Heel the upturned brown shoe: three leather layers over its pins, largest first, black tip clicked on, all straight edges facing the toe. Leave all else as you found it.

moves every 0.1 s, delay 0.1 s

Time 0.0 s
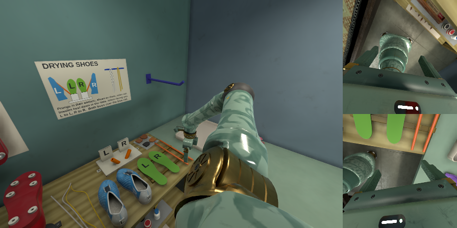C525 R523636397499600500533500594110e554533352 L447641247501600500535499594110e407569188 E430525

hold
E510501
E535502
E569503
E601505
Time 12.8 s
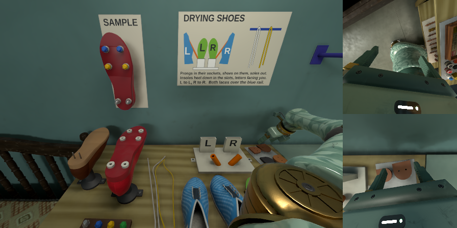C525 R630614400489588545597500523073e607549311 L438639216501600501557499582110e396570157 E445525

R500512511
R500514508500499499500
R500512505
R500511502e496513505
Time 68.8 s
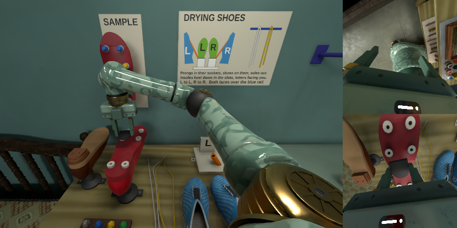C525 R448573351501600499600499507045e518537347 L438639216501600500557499582110e397570157 E445525

R441504473
R442506478500502501500
R448510485
R457511492
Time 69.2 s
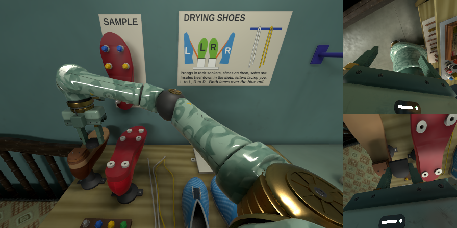C525 R427575342502600499600498502045e500536340 L438639216501600500557499582110e397570157 E445525

R467510496
R476508499
R486505500
R494503501
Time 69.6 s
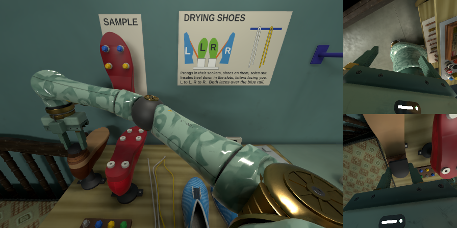C525 R414578339501600499600499502045e485537329 L438639216501600500557499582110e397570157 E445525

R499501501
hold
hold
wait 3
R501500500
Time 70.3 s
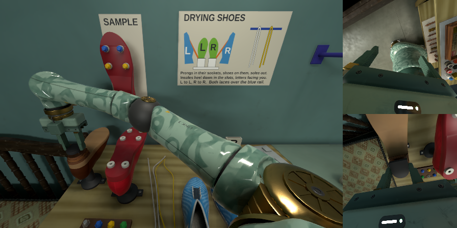C525 R413579340501600499600499502045e483538327 L438639216501600501557499582110e397570157 E445525

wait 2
R501499500
hold
R501500500
R500502500
R500503500501500501500
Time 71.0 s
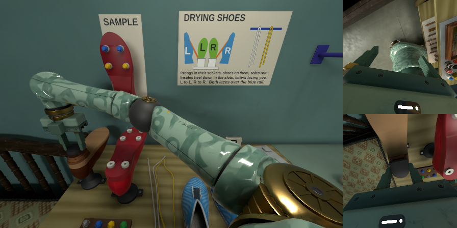C525 R414579340501600499600499502045e484538328 L438639216501600501557499582110e397570157 E445525

R500502500
R501502500
R501503499
R500504499
